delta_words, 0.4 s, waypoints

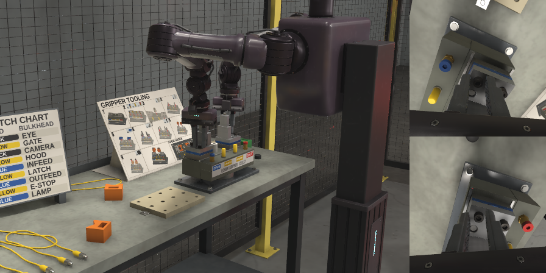R 91 517 2068, -2 100 -9, 96 0 -26, 20. L -10 518 1876, 3 100 8, -95 0 32, 20. Base. Camera 657, 0 25 97, 100 -1 0

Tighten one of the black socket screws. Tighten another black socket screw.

R right 0 ccw 47 close 14 L right 0 ccw 47 close 13 B500500500
